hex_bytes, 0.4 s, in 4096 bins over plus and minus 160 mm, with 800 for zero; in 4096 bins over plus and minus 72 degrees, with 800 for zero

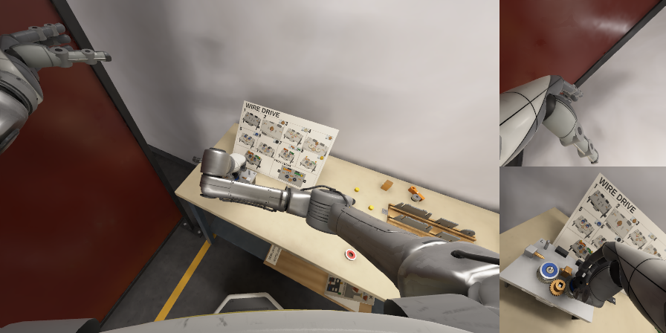R -60 657 476, 0 100 0, 50 0 87, 18, tips 16 33 134, 26 68 135, 7 67 135, -11 46 60. L -314 146 405, 51 10 85, 85 7 -52, 104, tips 9 10 133, 25 -112 135, 6 -113 135, -11 -113 131. Base. Camera 781, 0 78 62, 100 0 0

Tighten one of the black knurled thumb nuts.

8048087DF800800800CEB8006E685682189782E8068748298008008007FE7FB7FF800800800000800800800800800800800800800800800800800800800
